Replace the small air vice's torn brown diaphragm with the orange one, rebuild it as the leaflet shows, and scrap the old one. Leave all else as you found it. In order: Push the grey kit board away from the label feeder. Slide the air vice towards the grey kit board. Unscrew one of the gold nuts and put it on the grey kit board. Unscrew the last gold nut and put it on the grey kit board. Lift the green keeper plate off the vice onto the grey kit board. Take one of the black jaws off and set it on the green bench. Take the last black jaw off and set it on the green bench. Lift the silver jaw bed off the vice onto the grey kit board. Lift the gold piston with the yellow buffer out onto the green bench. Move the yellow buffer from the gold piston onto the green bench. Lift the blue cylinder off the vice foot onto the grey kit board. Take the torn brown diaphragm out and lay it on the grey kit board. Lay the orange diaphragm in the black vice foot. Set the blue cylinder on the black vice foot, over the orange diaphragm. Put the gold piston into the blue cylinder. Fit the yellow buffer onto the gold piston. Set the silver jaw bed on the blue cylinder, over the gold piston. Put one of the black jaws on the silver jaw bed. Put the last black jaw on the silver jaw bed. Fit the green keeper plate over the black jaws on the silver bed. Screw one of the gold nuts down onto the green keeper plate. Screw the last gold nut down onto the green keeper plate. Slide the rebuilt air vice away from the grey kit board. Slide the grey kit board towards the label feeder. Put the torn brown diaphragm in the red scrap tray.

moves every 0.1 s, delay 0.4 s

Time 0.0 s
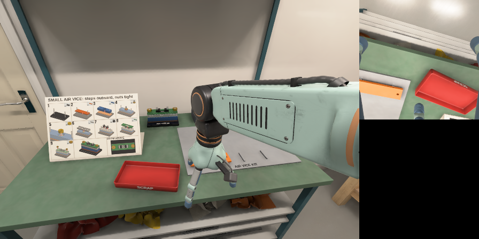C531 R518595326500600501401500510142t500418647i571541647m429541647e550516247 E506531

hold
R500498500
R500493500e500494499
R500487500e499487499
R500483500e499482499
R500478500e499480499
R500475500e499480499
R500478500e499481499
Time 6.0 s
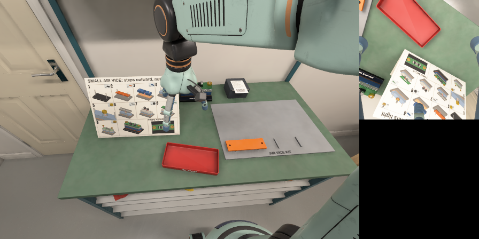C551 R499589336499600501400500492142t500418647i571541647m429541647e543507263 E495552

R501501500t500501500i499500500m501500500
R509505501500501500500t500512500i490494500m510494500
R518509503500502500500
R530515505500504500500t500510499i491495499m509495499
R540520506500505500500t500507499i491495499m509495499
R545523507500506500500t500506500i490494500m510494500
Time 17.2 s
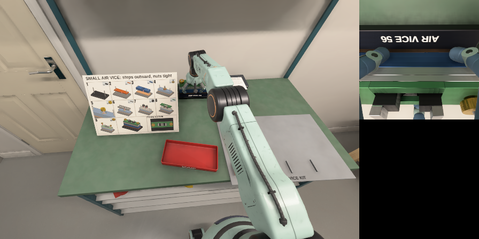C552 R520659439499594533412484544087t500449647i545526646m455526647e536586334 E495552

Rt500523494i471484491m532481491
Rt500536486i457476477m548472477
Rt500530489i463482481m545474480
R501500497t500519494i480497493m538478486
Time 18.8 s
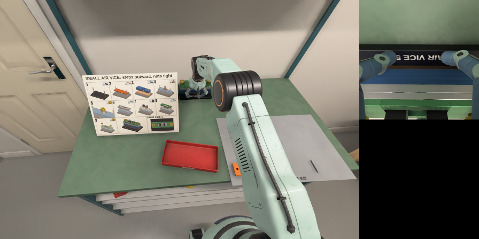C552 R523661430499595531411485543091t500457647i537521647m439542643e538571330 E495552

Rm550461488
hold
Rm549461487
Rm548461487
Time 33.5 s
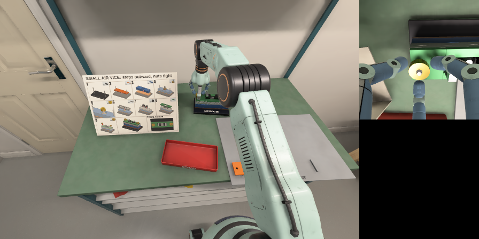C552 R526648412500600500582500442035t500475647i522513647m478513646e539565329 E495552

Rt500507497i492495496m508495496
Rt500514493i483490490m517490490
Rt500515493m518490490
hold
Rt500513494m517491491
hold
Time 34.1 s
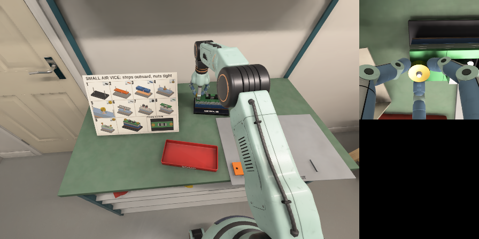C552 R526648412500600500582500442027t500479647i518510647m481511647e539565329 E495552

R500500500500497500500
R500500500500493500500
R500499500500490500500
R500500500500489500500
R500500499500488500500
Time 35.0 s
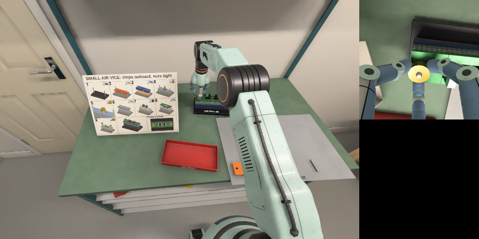C552 R526648412500600500590500456024t500480646i516511646m481509646e539565329 E495552

R500499500500488500500t500518491i482483487m526492486
R500499500500489500500i482481487
R500499500500488500500i483480487m526494486
R500499500500487500500
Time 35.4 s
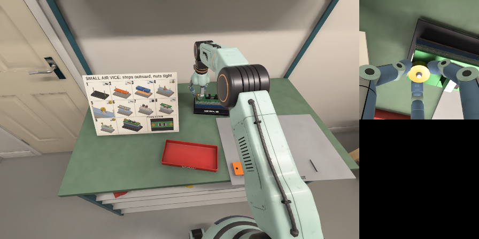C552 R526648412500600500596500472023t500481646i515513646m481507646e539565329 E495552

R501499499500486500500i485478487m528497486
R501499499500484500500
R501499500500482500500t499518491i487476487m529499487
R500499501500481500500t499518491i486474486m527501488
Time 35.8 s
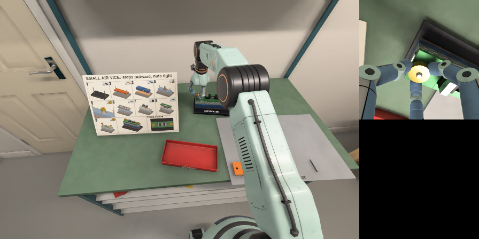C552 R526648412500600500599500489023t500481646i513514645m480505645e539565329 E495552

R500499501500481500500t499518491i487473486m527503488
R500499502500479501500t499518491i488471486m527505488
R500500502500478501500t499514493i489477489m521501491
R500500502500486500500t500505498i496494498m507500498
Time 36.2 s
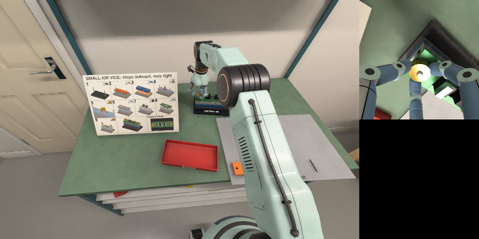C552 R526648412500600500599500513022t500481646i513515645m482503645e539565329 E495552

R499499502500494500500t500499500i500501500m499500500
R499498502t500497500i502502500m497502500
R500496501501500500500t500502499i502491499m506505499
Rt500511496i492485495m517500494
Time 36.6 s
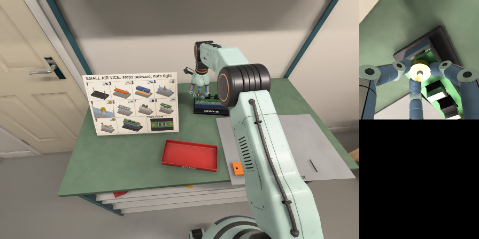C552 R526648412500600500591500541023t500480646i514515646m483503645e539565329 E495552

R500499500500500500500t500515494i485485491m521495491
Rt500515493i481487489m521491489
R500499501500497500500t500517492i479486487m523490488
R500499501500477500500t500518491i477485486m525489486
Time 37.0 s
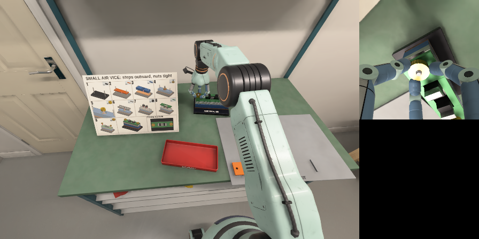C552 R526647412500600500590500544026t500479646i516514646m480506646e539564329 E495552

R500499500500456500500
R500499500500447500500i480484487m526492486
R501499500499445500500i484482488m528495486
R500498501500445501500t500518491i487478488m526499488
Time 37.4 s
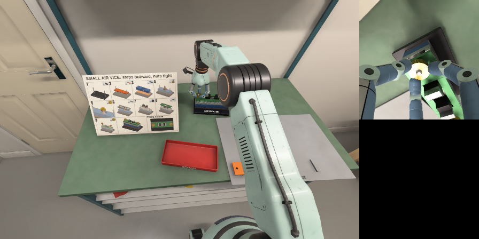C552 R526647412500600500587500550024t500480646i514514645m481503645e539564329 E495552

R499498501500445501500i490476489m524503490
R499498501500445500500i490475489m524504490
R499499501500445500500
R498499500500445501500i488474487m524503489
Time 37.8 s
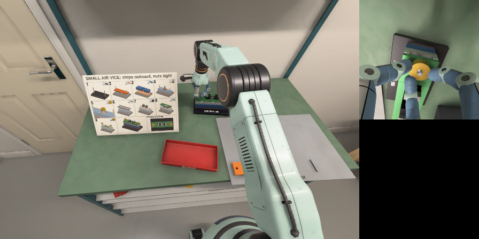C552 R526647412500600500525500597023t500481646i506520644m482496643e539565329 E495552

R498499499500445501500
R498499499500445500500
R498499498499446500500
R499499498499445500500i485474486m524502489
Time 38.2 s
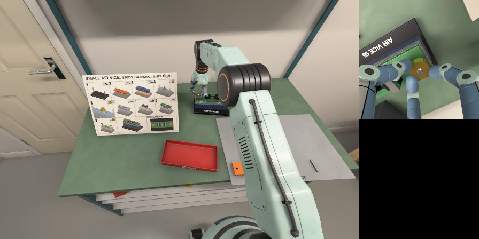C552 R526647412500600500445500584022t500481646i510518645m483498644e539565329 E495552

R499499498500445500500
R500499498500445500500i486473486m524503489
R500499498499445500500
R501499498499445500500
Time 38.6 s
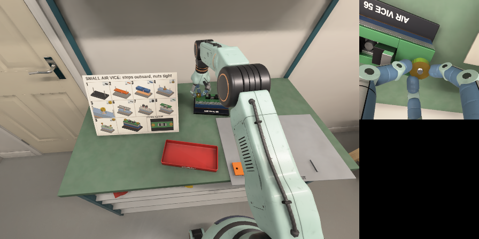C552 R526647412500600500401500515022t500481646i511517645m483499644e539565328 E495552

R502499498500446501500
R502499498500446501500i484473485
R503499498500450500500t500514494i484480489m517498492
R503499499500469500500t500505498i495493497m506500498
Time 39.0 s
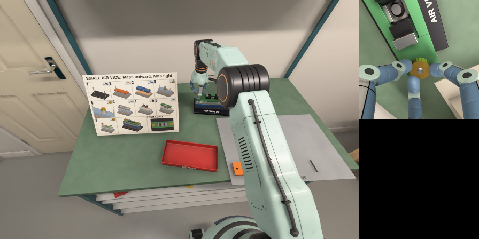C552 R525647412500600500423500436022t500481646i513517646m484500644e539565329 E495552

R503499500500494500500t500499500i501501500m499501500
R503499500500523500500t500497500i503501500m498503500
R502498500500547499500t500496500i504501500m498503500
R501498500500558499500
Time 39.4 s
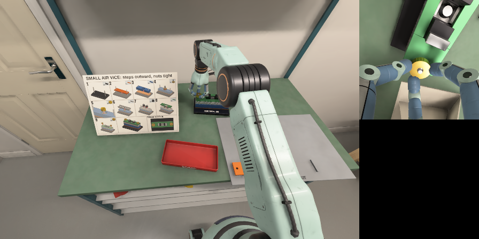C552 R525647412500600500488500401022t500480646i513517646m484500644e539565329 E495552

R501499500500558499500t500500499m501500499
R501499500500558500500t500501500
R500499500500559500500t500501500m501499499
R500499500500558499500
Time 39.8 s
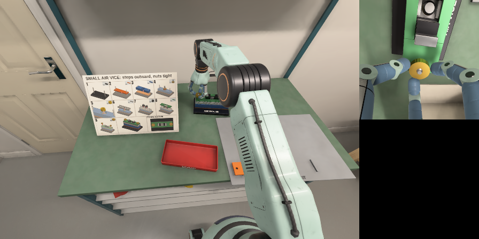C552 R526646412500600500447500415030t500477646i516518646m479503646e539564329 E495552

R499500500500559499500
R499500500500559499500t500499500i502498500m498503501
R500500500500558500500i503496500m498506501
R501500500501558500500t500498501m498507502
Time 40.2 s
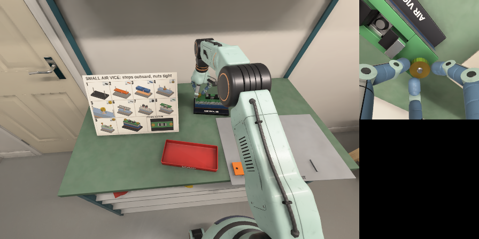C552 R526646412500600500401500488030t500477646i517519646m480503645e539564329 E495552

R501500500500559499500i503497500m499506501
R500500500500559499500i502498501m500504501
R499500500500558500500
R500500500501558500500
